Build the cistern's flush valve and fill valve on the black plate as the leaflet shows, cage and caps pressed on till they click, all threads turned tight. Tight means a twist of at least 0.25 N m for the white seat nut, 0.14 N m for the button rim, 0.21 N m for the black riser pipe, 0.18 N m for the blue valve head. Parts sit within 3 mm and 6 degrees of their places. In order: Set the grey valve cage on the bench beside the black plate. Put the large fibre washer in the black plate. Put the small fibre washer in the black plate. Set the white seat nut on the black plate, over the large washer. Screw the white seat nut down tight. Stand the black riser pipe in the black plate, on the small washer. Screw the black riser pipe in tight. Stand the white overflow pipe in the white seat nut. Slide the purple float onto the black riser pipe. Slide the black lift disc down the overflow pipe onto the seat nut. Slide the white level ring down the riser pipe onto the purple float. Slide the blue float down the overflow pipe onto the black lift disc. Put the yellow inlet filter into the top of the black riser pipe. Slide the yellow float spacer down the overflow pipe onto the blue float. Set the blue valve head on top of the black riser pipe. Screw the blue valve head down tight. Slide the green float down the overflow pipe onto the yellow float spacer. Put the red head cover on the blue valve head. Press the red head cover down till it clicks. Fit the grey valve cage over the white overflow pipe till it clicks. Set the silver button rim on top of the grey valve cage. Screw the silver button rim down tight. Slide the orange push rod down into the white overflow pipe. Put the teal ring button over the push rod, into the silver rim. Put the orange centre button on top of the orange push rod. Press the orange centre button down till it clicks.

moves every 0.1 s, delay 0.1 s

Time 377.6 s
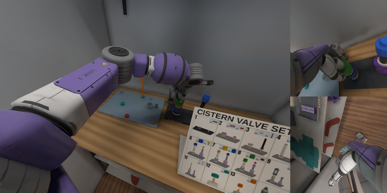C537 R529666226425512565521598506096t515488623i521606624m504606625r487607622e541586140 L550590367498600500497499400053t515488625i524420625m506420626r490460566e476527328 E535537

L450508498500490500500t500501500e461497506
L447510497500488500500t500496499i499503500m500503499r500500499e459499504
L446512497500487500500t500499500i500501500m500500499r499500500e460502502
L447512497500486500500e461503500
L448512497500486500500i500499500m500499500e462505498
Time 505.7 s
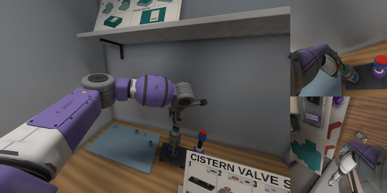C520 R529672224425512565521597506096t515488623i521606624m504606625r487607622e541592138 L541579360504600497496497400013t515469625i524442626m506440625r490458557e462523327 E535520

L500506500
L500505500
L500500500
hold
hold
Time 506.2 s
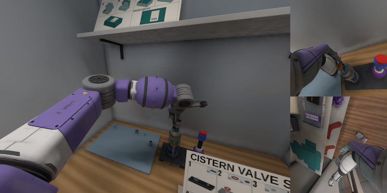C520 R529672224425512565521597506096t515488623i521606624m504606625r487607622e541592138 L541580361504600497496497400013t515469625i524442626m506440625r490458557e463524328 E535520

hold
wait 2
Lt501493498i499504499
Lt500497499i500502500m500501500
L499500500t500501500i500499500m500499500
hold
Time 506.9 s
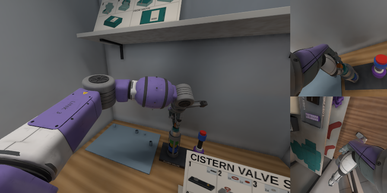C520 R529672224425512565521597506096t515488623i521606624m504606625r487607622e541592138 L541580360504600497496497400013t515469625i524441626m506440625r490458557e463524328 E535520

Lt500502500i500498500m500498500
Lt500502500i500497500m500497500
Lt500504500i500496500m500496500
Lt500507500i500490500m500492500r500501504
Lt500505500i500492500r500501505
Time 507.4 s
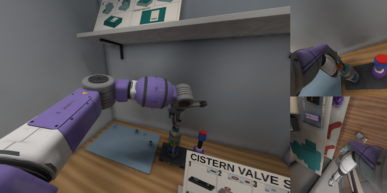C520 R529672224425512565521597506096t515488623i521606624m504606625r487607622e541592138 L541580360504600497496497400020t515472625i524438626m506437625r490458557e462524328 E535520

Lr500502506
Lr500501505
hold
Lt500499499
Lr500500501
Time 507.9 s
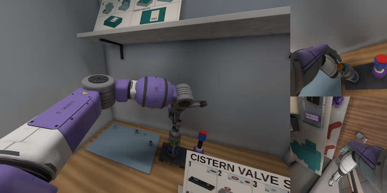C520 R529672224425512565521597506096t515488623i521606624m504606625r487607622e541592138 L541580360504600497496497400032t514477625i524430626m506430625r490460565e462524328 E535520

hold
hold
L500491500i500502499m500501500
L500482500t500496500i500506499m500505500
L501485500502500502500i500506500
L501496500504500504500m500505500
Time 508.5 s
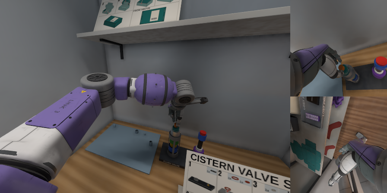C520 R529672224425512565521597506096t515488623i521606624m504606625r487607622e541592138 L541575361504600497496497400026t515474624i524434625m506433625r490460566e462522327 E535520

L501502500503500504500t500497500i500504500m500505500
Li500505500m500505500
Lt500497500i500505500m500505500
L500500500t500497500i500505500m500505500
Lt500497500i500505500m500505500
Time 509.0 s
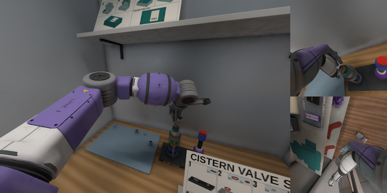C520 R529672224425512565521597506096t515488623i521606624m504606625r487607622e541592138 L541575361500600501496501400015t515470624i524441625m506440625r490460566e464521327 E535520

Lt500497500i500505500m500505500
Lt500497500i500505500m500505500
Lt500496501i499505500m500505500
L500501500
L500504500t500496500
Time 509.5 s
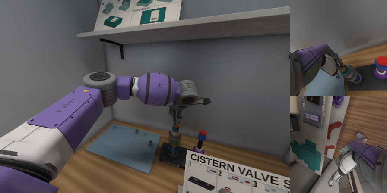C520 R529672224425512565521597506096t515488623i521606624m504606625r487607622e541592138 L541575361500600501496501400003t515466625i524448626m506448625r490460566e464521327 E535520

L500506500t500494500
L500508498t500493500
L500510497t500497499i500501499
L499513497t501493497i499504499m500502499r500500499
L499514498t501487495i499506498m500504498r500500497
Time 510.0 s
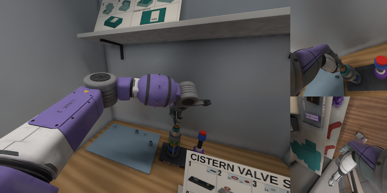C519 R529673224425512565521597506096t515488623i521606624m504606625r487607622e541592138 L541576360501600501496501400000t515463625i523450625m506450624r490460566e465522327 E535520

L499514499t502484494i498507497m500505498
Lr500500497
Lr500500497
L498513500t502486495
L498511500r500500497
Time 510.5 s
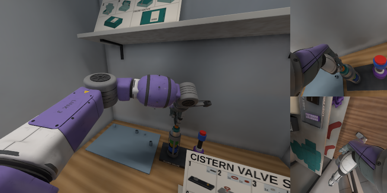C519 R529673224425512565521597506096t515488623i521606624m504606625r487607622e541592138 L542577360501600501496502400000t514462624i523449625m506453623r490460561e465522328 E535520

L498508501
L499505502r500499497
L499504502
L499502501
Lr500499498
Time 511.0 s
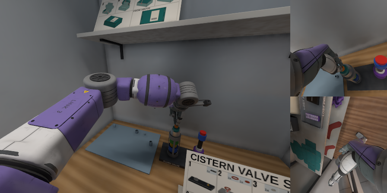C520 R529672224425512565521597506096t515488623i521606624m504606625r487607622e541592138 L541576360501600501496501400000t514462624i523449625m506453623r490459558e464522327 E535520

hold
L500501500
Lr500498499
hold
Lt502488495i499507497m499501499
Lt501492497i499505498m500499500
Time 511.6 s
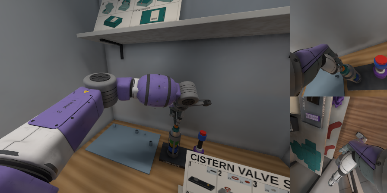C520 R529672224425512565521597506096t515488623i521606624m504606625r487607622e541592138 L541576360500600501496501400000t514461624i523449625m506453623r490457555e464522327 E535520

Lt501494498i499504499m500499501r500501501
hold
L500501501t501492498i498505498m500501500
L499501503t501491497i498506498
L500501504t502489496m500502499
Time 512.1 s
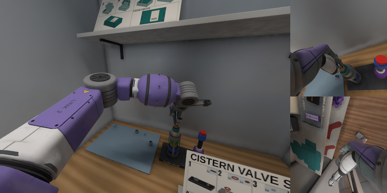C520 R529672224425512565521597506096t515488623i521606624m504606625r487607622e541592138 L541576360500600501496501400000t514461624i524450626m506452624r490457556e464522327 E535520

Lt502488496i498507497
Lt502487495i498508496m499503498r500499500
hold
hold
Li498509497
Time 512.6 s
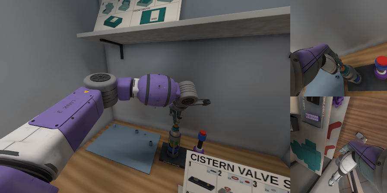C520 R529672224425512565521597506096t515488623i521606624m504606625r487607622e541592138 L541576361500600501496501400000t515461624i524449626m506453623r490457556e464522327 E535520

hold
hold
hold
L500500500
L500497500
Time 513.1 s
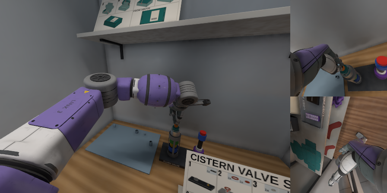C520 R529672224425512565521597506096t515488623i521606624m504606625r487607622e541592138 L541576361500600501496501400000t515460624i525450626m505453623r490457556e465522327 E535520

L500495500t502490496i497506497m500502499
L500491500t501494498i498504498m501500500
L499490500t501495499m501499501r500501500
L500493500r500501501
L500497500i498504499
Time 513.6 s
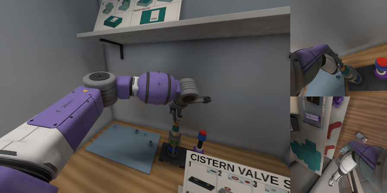C520 R529672224425512565521597506096t515488623i521606624m504606625r487607622e541592138 L541573361500600501496501400000t515461624i525449625m506452623r490457556e464521327 E535520

hold
Lr500500501
hold
hold
hold
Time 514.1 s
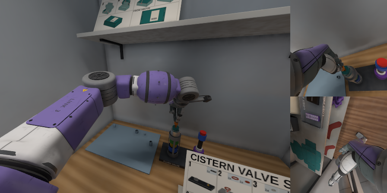C520 R529672224425512565521597506096t515488623i521606624m504606625r487607622e541592138 L541572361500600501496501400000t515460624i524449626m506451624r490457558e464521327 E535520

L500503500
L500505500
L500506500
L500506500
L500506500
L500505500
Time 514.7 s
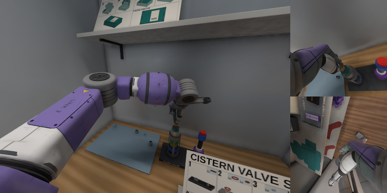C520 R529672224425512565521597506096t515488623i521606624m504606625r487607622e541592138 L541574361500600501496501400000t515460624i524449626m506451624r490457558e464522327 E535520

L500503500
hold
hold
L500500500
Lt501497498i500502499m500498500r500501501
Lt500505499i501493500m500490501r500502504
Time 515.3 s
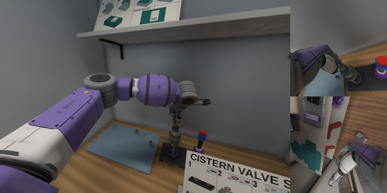C520 R529672224425512565521597506096t515488623i521606624m504606625r487607622e541592138 L541576361500600501496501400000t515461624i524449626m506451624r490457558e464523327 E535520

Lt500513500i500488499m501482501r500501505
Lt500515501i500483500m500482501r500501506
Li499486500m500486501r500501505
hold
Li500497500m500498500
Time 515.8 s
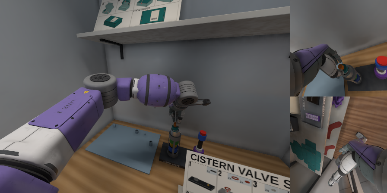C520 R529672224425512565521597506096t515488623i521606624m504606625r487607622e541592138 L541576361500600501496501400028t515475624i524432625m506431625r490460565e464523327 E535520

hold
Lm500501500
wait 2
L500502501
L499504503
L499508502499500500500
L499509501
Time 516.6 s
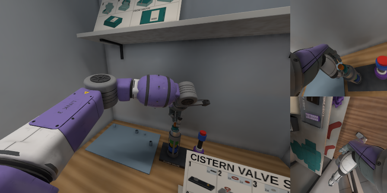C520 R529672224425512565521597506096t515488623i521606624m504606625r487607622e541592138 L541577361500600500496500400031t515476625i524431625m506430625r490460566e464523327 E535520

L500507500
hold
hold
hold
Lt500494500i500505500m500505500
hold
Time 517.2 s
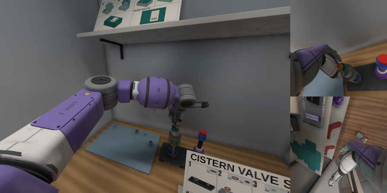C520 R529672224425512565521597506096t515488623i521606624m504606625r487607622e541592138 L541579361500600500496500400030t515476625i524431625m506430625r490460566e464525328 E535520

Li500506500m500505500
Lt500495500i500506500m500505500
Lt500496500i500506500m500505500
Lt500495500i500506500m500505500
Lt500500499i500506500m500501500
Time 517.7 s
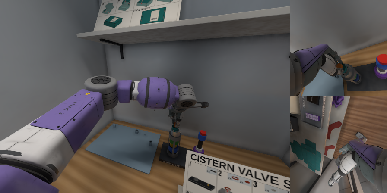C520 R529672224425512565521597506096t515488623i521606624m504606625r487607622e541592138 L541579361500600500496500400015t515469625i524440626m507438626r490460566e464525328 E535520

Lt500496499i499502499m500502499
Lt500492497i499502498m500503498r500499498
Lt501492498i499500499m500502499r500500497
Li500502499
Lt500495499m500503499r500500497
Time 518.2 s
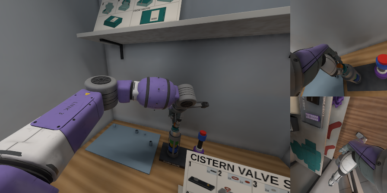C520 R529672224425512565521597506096t515488623i521606624m504606625r487607622e541592138 L541579361500600500496500400013t515468624i524440625m507439625r490460564e464525328 E535520

Li499504499
Lr500499498
hold
hold
L501500498t501494498
L502500497r500500499
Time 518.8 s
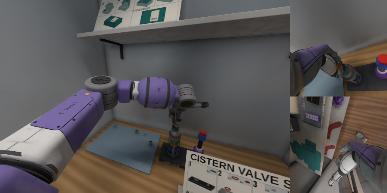C520 R529672224425512565521597506096t515488623i521606624m504606625r487607622e541592138 L541579361500600500496500400014t515468624i524441625m507439625r490459561e464525328 E535520

hold
L500500499t501493499
hold
Lr500499499
Li500503499
Lt500493498
Lt500495498i500502499
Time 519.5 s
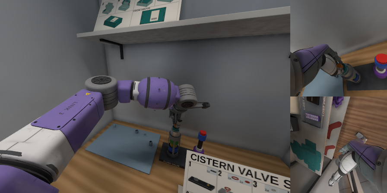C520 R529672224425512565521597506096t515488623i521606624m504606625r487607622e541592138 L541579361500600500496500400013t515468625i524441625m507439625r490458559e465525328 E535520

Lt500498500i499501500m500501500
Lt500501500i499500500m500499500
Lt500501500i500499500m500498500
Lt500502500i500498500m500498500
Lt500502500i500497500m500497500
Lt500505500i500493500m500495500r500501501
Lt500507500i500491500m500493500r500501504
Lr500501505
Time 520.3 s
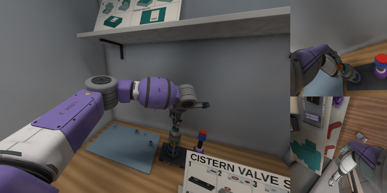C520 R529672224425512565521597506096t515488623i521606624m504606625r487607622e541592138 L541579361500600500496500400023t515473625i524435626m507434625r490459560e465524328 E535520

Lr500501505
Lt500501500
hold
Lr500500501
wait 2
L500490499t500504500i500496500m500495500
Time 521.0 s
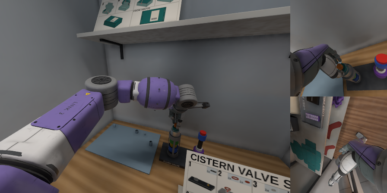C520 R529672224425512565521597506096t515488623i521606624m504606625r487607622e541592138 L541579361500600500496500400033t515477625i524429626m507430626r490460566e465524328 E535520

L499480496t500510500i500490500m500490500e498489498
L496473489t500513500i500487500m499486500e494483496
L493471481
L490473473
L489473467
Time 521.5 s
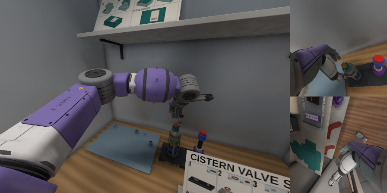C520 R529672224425512565521598506096t515488623i521606624m504606625r487607622e541592138 L539568355500600500496500400058t515490625i524417626m506416626r490460566e462519326 E535520

L489477468
L490481473
L492484478
L494489484e495489496
L497494491e498492497
